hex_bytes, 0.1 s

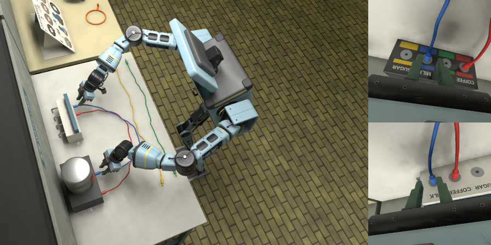R -387 1649 1012, -50 84 -21, 38 -1 -93, 30. L -208 1648 606, -52 83 -22, 41 1 -91, 30. Base. Camera 1725, 11 87 48, 99 -13 0

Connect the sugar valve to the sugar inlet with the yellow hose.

87C78978586F7FB8A7BA987184F78278A7FD76AB96800800800
